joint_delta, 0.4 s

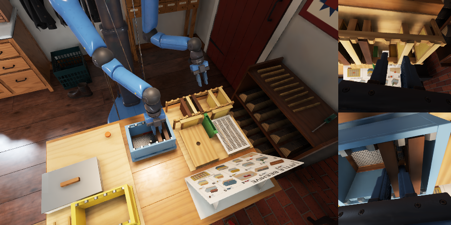R joints -28 32 60 -7 -80 30, 617 38 134, 25 0 -97, 3 100 1, 19. L joints 33 -12 121 11 -76 -36, 430 392 175, 54 13 -83, 1 99 17, 28. Torso joints 774. Base. Camera 1011 -79 921, -51 23 -83, 36 93 4

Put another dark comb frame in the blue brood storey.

R500495515500495500515 L491502505496490512500 B500500500
